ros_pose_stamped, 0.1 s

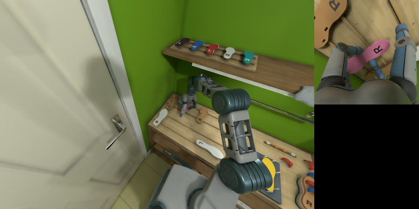R 582 303 821, 1 0 -100, -4 100 0, 31, tips 0 -26 155, 103 0 153, 0 24 155, -105 0 153. Base. Camera 4 206 1496, 53 35 -77, 55 -83 0
pose: {position: {x: 0.5819, y: 0.3026, z: 0.8209}, orientation: {x: -0.019, y: 1.000, z: 0.001, w: 0.007}}
gripper: {position: 0.0314}
thumb: {thumb_x: 0.0000, thumb_y: -0.0260, thumb_z: 0.1553}
index: {index_x: 0.1034, index_y: 0.0000, index_z: 0.1531}
middle: {middle_x: 0.0000, middle_y: 0.0244, middle_z: 0.1552}
ring: {ring_x: -0.1053, ring_y: 0.0000, ring_z: 0.1527}
base: {forward: 0.0000, left: 0.0000, turn_left: 0.000}

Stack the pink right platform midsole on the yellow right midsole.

pose: {position: {x: 0.5648, y: 0.2506, z: 0.8298}, orientation: {x: -0.019, y: 1.000, z: 0.000, w: 0.005}}
gripper: {position: 0.0160}
thumb: {thumb_x: 0.0000, thumb_y: -0.0187, thumb_z: 0.1525}
index: {index_x: 0.0994, index_y: 0.0000, index_z: 0.1551}
middle: {middle_x: 0.0000, middle_y: 0.0123, middle_z: 0.1502}
ring: {ring_x: -0.1080, ring_y: 0.0000, ring_z: 0.1502}
